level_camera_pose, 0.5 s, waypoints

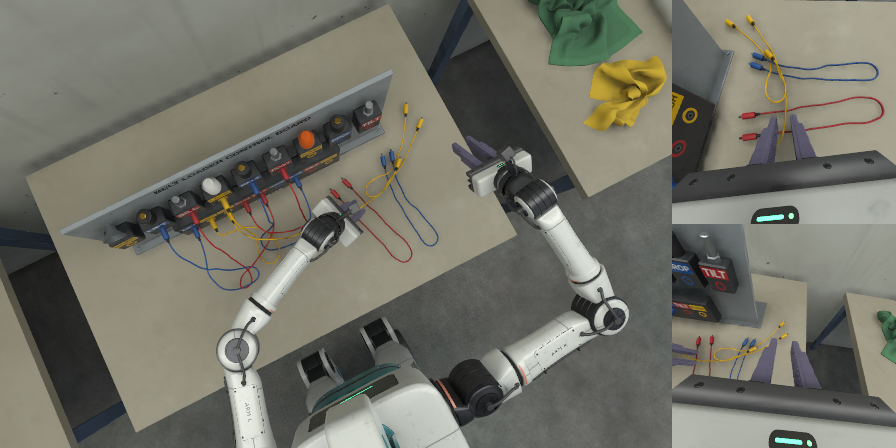R 308 1044 314, -32 71 63, 89 0 45, 26. L 59 1238 191, 39 85 36, 68 0 -73, 23. Base. Camera 1284, 0 99 12, 100 0 0
R577761329468571563589500545026 L515809298539585536568500427023 B500500500

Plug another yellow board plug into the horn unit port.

L518816301539585536568500427023
